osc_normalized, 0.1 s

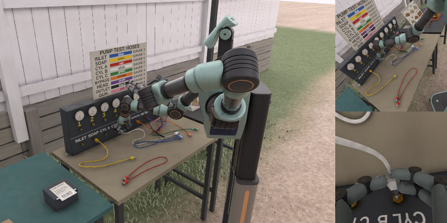R 585 -469 57, 18 -19 -97, 74 67 0, 10, tips 0 -14 130, 12 9 131, -12 17 130. L 352 99 553, 4 -94 -34, -91 11 -40, 126, tips 0 102 126, 12 -103 129, -12 -103 129. Base. Camera 282 1192 981, 0 -91 -42, -100 -2 3

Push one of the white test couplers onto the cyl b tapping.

[0.019, -0.020, -0.001, 0.000, 0.000, 0.000, 1.00, 0.000, 0.000, 0.000, 0.000, 0.000, 0.000, 0.000, 0.000, 0.000, 0.000, 0.000, 0.000, 0.000, 0.000, 0.000, -1.00, 0.000, 0.000, 0.000, 0.000, 0.000, 0.000, 0.000, 0.000, 0.000, 0.000, 0.000, 0.000]
